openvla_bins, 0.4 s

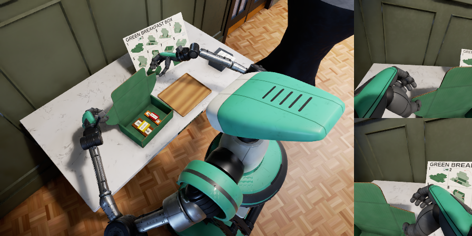R -107 -248 1162, -57 75 34, -70 -66 28, 50, tips 15 14 124, 21 79 126, 4 79 125, -13 80 122, -28 82 109. L -335 -15 1003, 29 -17 94, 85 50 -17, 30, tips 15 -25 124, 21 -70 125, 4 -69 125, -13 -70 121, -28 -72 109. Base. Camera 1864, 3 -53 -85

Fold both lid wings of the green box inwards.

116 143 134 128 127 128 131 128 128 128 128 128 128 128 128 128 128 128 128 128 128 128 134 124 147 128 128 128 78 128 128 128 128 128 128 128 128 128 128 128 128 128 128 128 128 128 128
